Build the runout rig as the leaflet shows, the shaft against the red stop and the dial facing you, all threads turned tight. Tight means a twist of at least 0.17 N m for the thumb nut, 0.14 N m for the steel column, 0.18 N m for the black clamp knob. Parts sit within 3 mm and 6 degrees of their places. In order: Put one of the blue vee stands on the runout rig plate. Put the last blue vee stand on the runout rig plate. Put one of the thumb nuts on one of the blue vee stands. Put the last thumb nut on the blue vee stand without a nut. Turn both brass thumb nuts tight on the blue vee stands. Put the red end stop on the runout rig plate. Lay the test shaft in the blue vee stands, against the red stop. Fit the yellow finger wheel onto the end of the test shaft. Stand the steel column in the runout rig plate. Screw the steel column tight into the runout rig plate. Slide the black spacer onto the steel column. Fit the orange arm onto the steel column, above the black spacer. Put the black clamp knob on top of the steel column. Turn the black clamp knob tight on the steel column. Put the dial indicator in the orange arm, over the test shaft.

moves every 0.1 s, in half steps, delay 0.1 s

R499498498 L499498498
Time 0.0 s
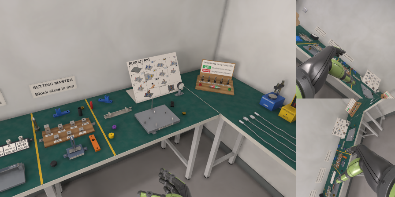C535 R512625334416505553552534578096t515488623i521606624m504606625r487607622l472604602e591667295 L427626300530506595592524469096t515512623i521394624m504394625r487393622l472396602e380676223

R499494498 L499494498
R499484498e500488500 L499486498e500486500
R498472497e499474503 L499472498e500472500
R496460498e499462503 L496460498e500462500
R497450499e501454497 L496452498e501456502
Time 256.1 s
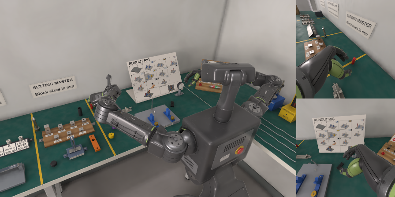C535 R574669546438577485476500597036t515521624i524572625m507573625r490540566l479539559e680645502 L424693524483576562596500527036t515479624i524428626m506428625r490459566l478461560e463639427

L462518525
L453524531
L456528532e529536548
L464532526e532536548
L479530519501500502500
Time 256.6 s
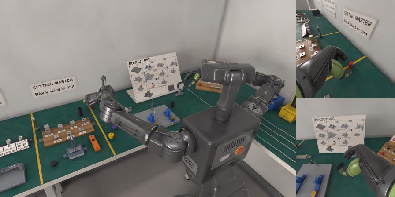C535 R573669546438577485476500597036t515521624i524572625m507573625r490540566l479539559e680645502 L414699531483576562596500527036t515479624i524428626m506428625r490459566l478461560e467647436

L492530513
L497526507
L498518504
L498510501
L502504499
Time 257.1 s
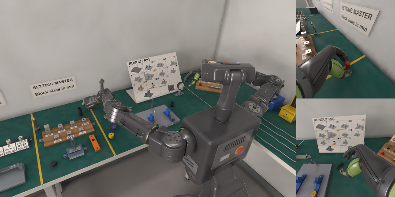C535 R574669546438577485476500597036t515521624i524572625m507573625r490540566l479539559e680644502 L410707535482576562596500526036t515479624i524428626m506428625r490459566l478461560e473655443

L501500497
hold
L501498497
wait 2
Lt500496500i500506500m500505500
hold
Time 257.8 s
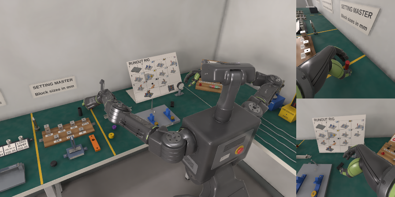C535 R574669546438577485476500597036t515521624i524572625m507573625r490540566l479539559e680644502 L410708535482576562596501527036t515479624i524428626m506428625r490459566l478461560e473656443

L502498496t500496500i500506500m500505500
Lt500497501i500506500m500505500
L501498497t500497501i500506500m500505500
Lt499496500i500506500m500505500
Lt499494500i500506500m500505500
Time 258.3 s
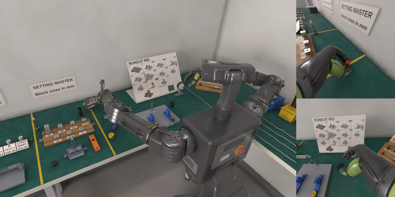C535 R574669546438577485476500597036t515521624i524572625m507573625r490540566l479539559e680644502 L411708535482576562596501527023t516474625i524437626m506436625r490459566l478461560e473656443

Lt500494500i500506500m500505500
Lt500495500i500506500m500505500
Lt500499500i500503500m500505500
Li500501499m500506500
Lt501492498i499505498m500502499r500500499
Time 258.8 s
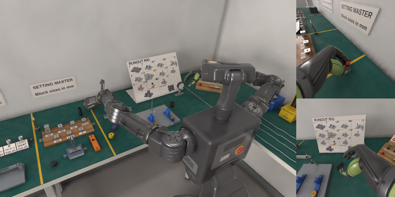C535 R574669546438577485476500597036t515521624i524572625m507573625r490540566l479539559e680644502 L411708535482576562596501527012t515469625i524443627m506442626r490459566l478461560e473656443

Lt501485496i499507498m500503498r500500497l501500498
L501498497m500502497
Lm500504497r500500497l501500497
Li498508497r500500497
Ll501500498
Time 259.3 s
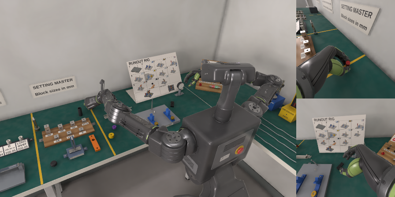C535 R574669546438577485476500597036t515521624i524572625m507573625r490540566l479539559e680644502 L411708535482576562596501527009t515467625i525443627m506443625r490460564l479461558e473656443

Lt502488497r500500497l501500498
Lt503488496m500505498l500500498
Lt503487496i497508497r500500497l500500498
Ll500500498
Li498509497r500499497l500499498
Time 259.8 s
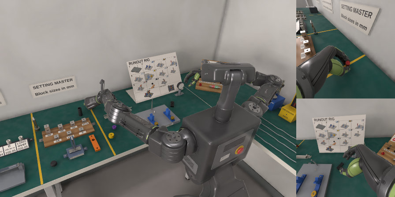C535 R574669546438577485476500597036t515521624i524572625m507573625r490540566l479539559e680644502 L411708535482576562596501527009t514467625i525444626m507443625r490460560l479461554e473656443

Lt503487496l500499498
Lt503486496
Lm499506498r500499499l500499499
Li497510496
Lm499506497r499499499l500499499
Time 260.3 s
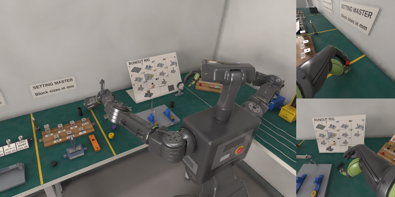C535 R574669546438577485476500597036t515521624i524572625m507573625r490540566l479539559e680644502 L411708535482576562596501527009t515467625i525444626m507443625r490459557l479459552e473656443

Lt503485495r499499499
L501488497
L501472497t504484495r500499500
L513464491500506500500
L536468478500518500500
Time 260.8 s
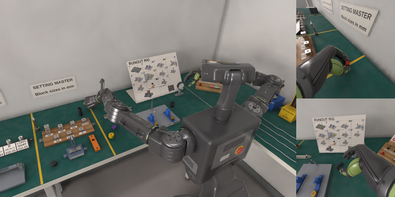C535 R574669546438577485476500597036t515521624i524572625m507573625r490540566l479539559e680644502 L411706536482576562596501527009t514467624i525444626m506443625r490458556l478458551e473654443

L552474470497528499500
L567480463497536499500e456458426
L581484459497542499500e460464421
L587488457496546501500e466474424
L588488459496546501500e475476430
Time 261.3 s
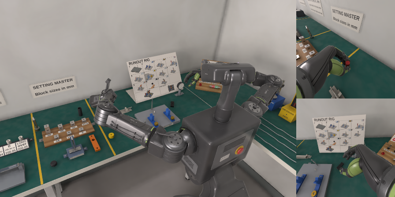C535 R574669545438577485476500597036t515521624i524572625m507573625r490540566l479539559e680645502 L427700528499577563600501500009t515467624i525444626m506443625r490457556l478458551e461643424

L590488459497546499500e481480438
L590486459496548501500
L588486459496548501500
L589488460496546501500
L589488460496546501500
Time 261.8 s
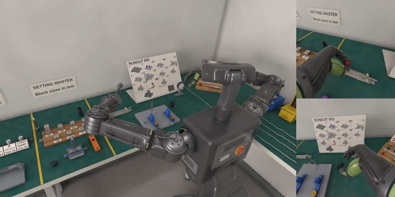C535 R573669546438577485476500597036t515521624i524572625m507573625r490540566l479539559e680644502 L452697517525580555590501457009t515467624i525444626m506443625r490457556l478458551e455638407

L589486460496546501500e495498463
L589486460497546502500e496500469
L589488460498546501500e499488474
L590486462498546501500e501490483
L590486462497546502500e498502487
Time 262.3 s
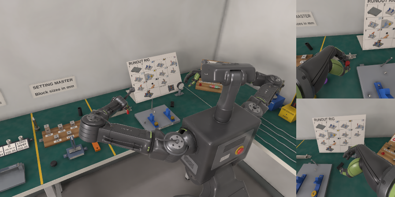C535 R573669545438577485476500597036t515521624i524572625m507573625r490540566l479539559e680645502 L478694506543582537564501423009t515467624i525444626m506443625r490457556l478458551e454636397

L590488462497546502500
L587490461498546504500
L563502472499534503500i497511496m500505498
L533518485500518500500
L513524494
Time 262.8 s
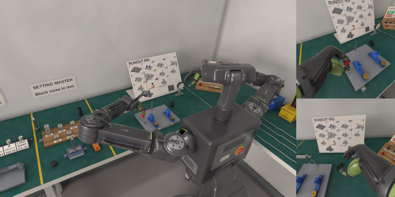C535 R574669545438577485476500597036t515521624i524572625m507573625r490540566l479539559e680644502 L500692496551584516529501404009t515467625i525444626m506443625r490457556l478458551e454636396

L505520497
L501512497
L499506498
L499502498500500500500
hold
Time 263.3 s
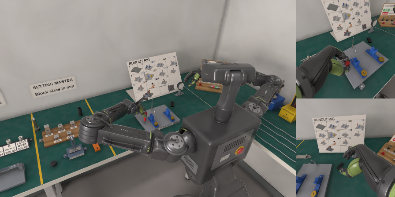C535 R573669546438577485476500597036t515521624i524572625m507573625r490540566l479539559e680644502 L502697495552584515527501404009t515467624i524444626m506443625r490457556l478458551e454638397

hold
hold
hold
L499502498499500496500
L498504501499500491500
L497504502500500493500
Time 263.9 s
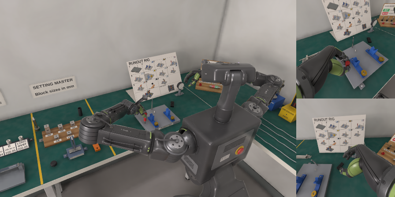C535 R574669546438577485476500597036t515521624i524572625m507573625r490540566l479539559e680644502 L502698495554583514526499404009t515467624i524444626m506443625r490457556l478458551e454638397

L496502501
L498502497
L501502494
L505502497
hold
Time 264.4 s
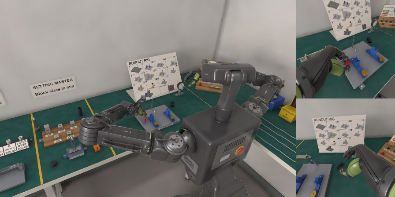C535 R573669546438577485476500597036t515521624i524572625m507573625r490540566l479539559e680644502 L502699495556582514526499404009t515467624i524444626m506443625r490457556l478458551e454640397

L500500500
L497502499
L499504498e502496506
L501504497
hold
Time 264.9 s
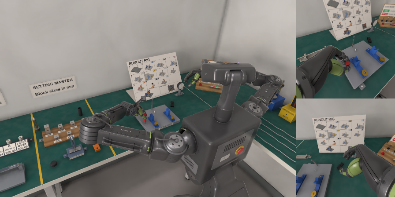C535 R573669546438577485476500597036t515521624i524572625m507573625r490540566l479539559e680644502 L502700496556582514526499404009t515467624i524444626m506443625r490457556l478458551e454639397

hold
L501498497
hold
L501500497
L501508497
L501516497
L502514499
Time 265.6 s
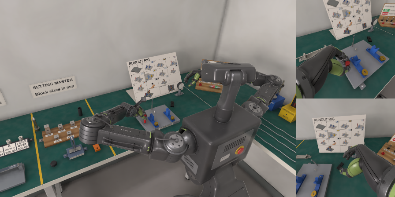C535 R574669546438577485476500597036t515521624i524572625m507573625r490540566l479539559e680644502 L502701495556582514526499404009t515467624i524444626m506443625r490457556l478458551e454640398

L502508499
hold
L501500497t504485495i497512495
hold
hold
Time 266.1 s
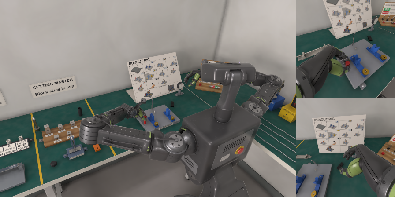C535 R573669546438577485476500597036t515521624i524572625m507573625r490540566l479539559e680644502 L502704495556582514526499404009t515467624i524444626m506443625r490457556l478458551e454641398

hold
Lt503488497i498509497m500504499
Lt501496499i499503499m500501499
Lt500501500i500499500m500499500
Lt500503500i500497500m500496500
Lt500505500i500495500m500495500
Lt500512500i501485500m500486500r500500503l500501504
Lt500508500i499487499m500490500r500501504l500501503
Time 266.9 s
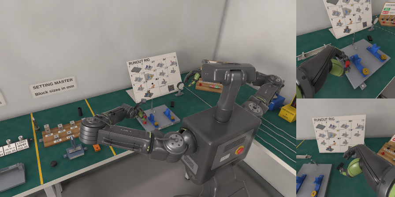C535 R574669546438577485476500597036t515521624i524572625m507573625r490540566l479539559e680644502 L502704495556582514526499404015t515470625i524441626m506440625r490457556l478458551e454641398

Lt500504500i499492499r500502507l501502506
Ll500500503
Li500501500r500500503l500500503
Lr500500502l500500502
Lr500500502
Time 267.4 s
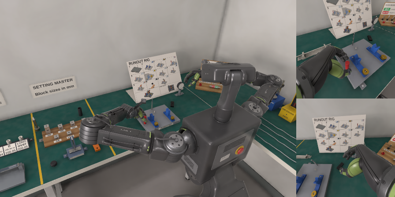C535 R573669546438577485476500597036t515521624i524572625m507573625r490540566l479539559e680644502 L502704495556582514526499404032t515477625i524430625m506430625r490459564l478460558e454641398

Lr500501503
Lr500500502l501500501
L499492498r500501501
L491468497
L482438495l500501501
L484418494
L489416495e504474481
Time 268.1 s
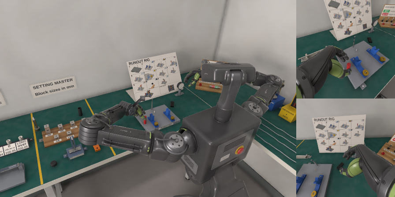C535 R573669546438577485476500597036t515521624i524572625m507573625r490540566l479539559e680644502 L500697495556582514527499404032t515477625i524430625m506430625r490460566l479460559e454639395

L495446496
hold
L502498499
hold
hold
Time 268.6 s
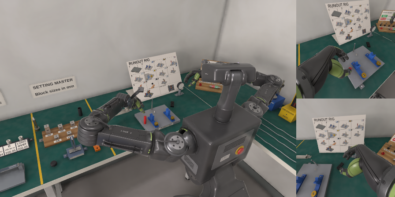C535 R574669546438577485476500597036t515521624i524572625m507573625r490540566l479539559e680644502 L499686495556582514526499404032t515477625i524430625m506430625r490460566l478461560e454636393

Lt500504500i499495501m500504498
Lt500514501i497483502m499517487
Lt500526501i495474501m499526468
Lt500530498i493473498m500520461
Lt500523497i494481496m501509468
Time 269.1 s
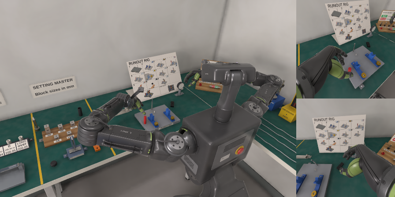C535 R574669546438577485476500597036t515521624i524572625m507573625r490540566l479539559e680644502 L499686495556582514526499404050t515495626i520409627m505452603r490460566l478461560e454636393

Li496490497m501502480
hold
Lm500501495
L497498499t501495502i500510502m500500498
L480504506501496504500t501488502i500511502
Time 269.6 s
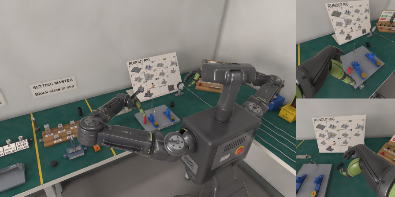C535 R573669546438577485476500597036t515521624i524572625m507573625r490540566l479539559e680644502 L499686495556582514526499404072t515512623i515394624m506457575r490460566l478461560e454636393

L458510513498492508500t500489501i500512501
L437516520498490511500t500488500i500511500
L422518528497486514500i500511500
L416520529497484514500i500511500
L415520530496486515500t500497498i500511500e503496527
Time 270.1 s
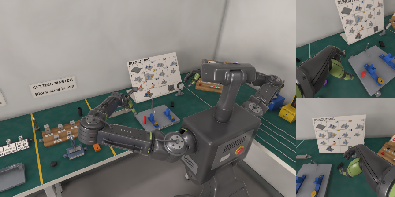C535 R573669546438577485476500597036t515521624i524572625m507573625r490540566l479539559e680644502 L483690501547587517536500407046t515496625i515414626m506456575r490460566l478461560e454636395

R501498497 L415520530496486515500t500490500i500511500e505494533
L417520531496484515500t500488500i500512500
L427518527494486513500t500489500i500506500
L439516521495488511500t500490500i500506500
L455510515497492507500t500490500
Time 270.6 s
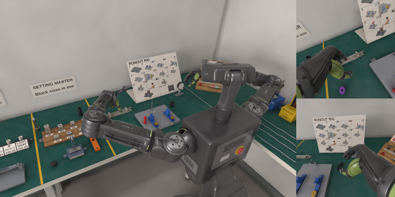C535 R573669546438577485476500597036t515521624i524572625m507573625r490540566l479539559e680644502 L460696509533593518547500412026t515484624i515429626m506456575r490460566l478461560e455636403

L469506508499494506500t500501500
L483500504t501491498i501512497m500500498r500499499l501500499
L494500502499498503500t500496500i500501500m500500499r500499500l501500500
Lt501489498i501509497m500500499r500500499l500500499
Lt499499501i499495501m500500501r500500501l500500501
